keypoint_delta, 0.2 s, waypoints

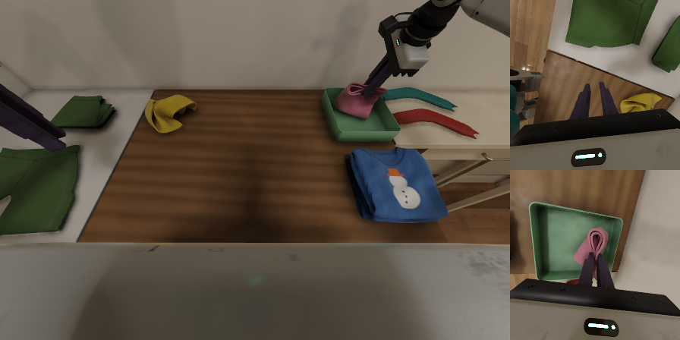R 355 325 501, 0 96 29, 1 -29 96, 9. L -391 248 225, 0 100 4, -50 -3 87, 22. Base. Head 0 58. Camera 422, 0 85 53, 100 0 0

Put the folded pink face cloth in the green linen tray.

R499514486500497508500499499 B500500500
